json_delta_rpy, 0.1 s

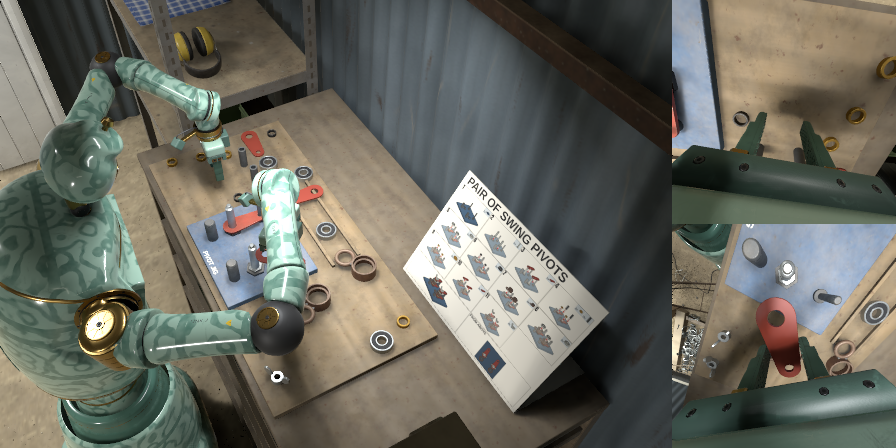R 466 -139 149, 0 0 -100, 72 70 -1, 41. L 439 265 74, 0 -1 -100, 6 100 -1, 48. Base. Camera 207 -960 1233, 28 59 -75, 90 -44 -1

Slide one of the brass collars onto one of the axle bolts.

{"right": {"position": {"x": -0.8, "y": 16.4, "z": 4.7}, "rotation": {"roll": -0.4, "pitch": 0.0, "yaw": 9.3}, "grip": 0.28}, "left": {"position": {"x": -2.3, "y": 22.3, "z": -2.2}, "rotation": {"roll": 0.2, "pitch": 0.0, "yaw": -0.9}}}
